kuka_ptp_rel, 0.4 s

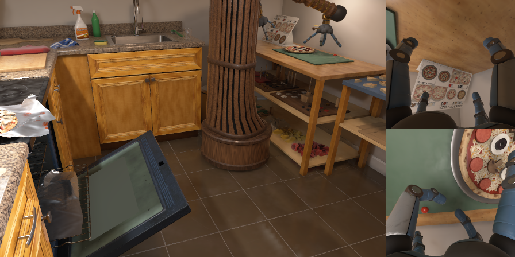R joints 43 67 -86 82 67 -91 24, 762 -260 879, 0 1 -100, 96 26 0, 36, tips 0 -28 163, 146 0 157, 0 28 163, -144 0 160. L joints 26 11 -24 125 -1 -99 -37, 687 302 946, 58 10 -81, -68 60 -42, 195, tips 0 110 179, 110 0 179, 0 -110 179, -110 0 179. Torso joints 367. Base. Camera -1848 -1466 1353, 61 66 -43, 74 -68 0

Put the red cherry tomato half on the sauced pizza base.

R: PTP_REL {A1 4.90, A2 0.44, A3 -1.02, A4 -4.83, A5 0.82, A6 2.98, A7 -14.86}
R: GRIP(36.1)
L: PTP_REL {A1 0.02, A2 -0.11, A3 0.00, A4 -0.07, A5 -0.03, A6 0.17, A7 -0.03}
SET_torso({t1 1.2})
